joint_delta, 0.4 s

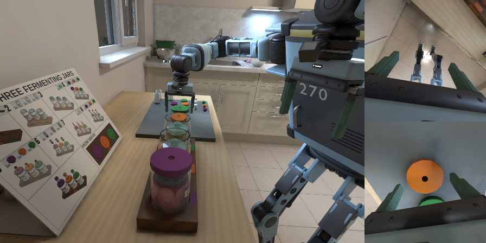R joints 96 82 -85 113 83 -79 -34, 401 -441 66, 1 1 -100, 92 -40 0, 103. L joints 132 35 -90 129 -71 89 -86, 336 107 244, 0 0 -100, 0 -100 0, 110. Torso joints 438. Base. Camera 725 355 396, -36 -84 -41, -93 37 5

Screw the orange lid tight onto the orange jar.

R472490488486480535502500
